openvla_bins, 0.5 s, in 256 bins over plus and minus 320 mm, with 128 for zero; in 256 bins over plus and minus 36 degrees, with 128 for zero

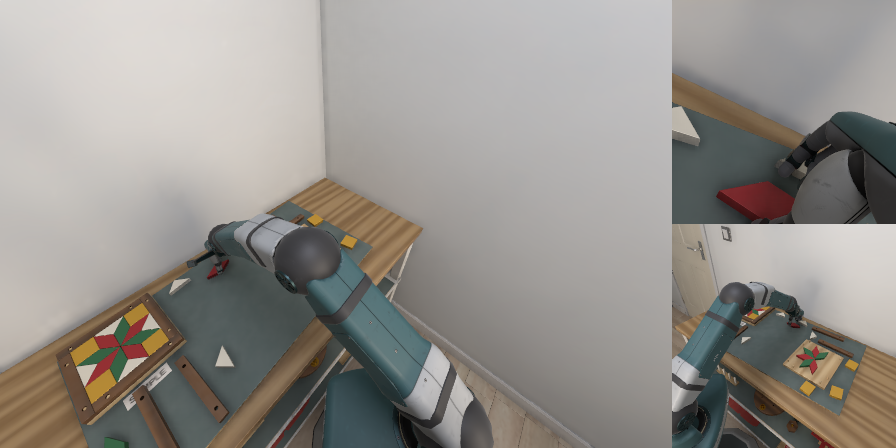R -406 138 764, -18 78 60, -59 -57 57, 30, tips 15 16 124, 15 78 126, 6 43 74. Base. Camera 680, 0 -71 -71

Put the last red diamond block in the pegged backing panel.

128 132 132 128 128 128 44 128 131 128 128 123 128 128 128 128 128 128 128
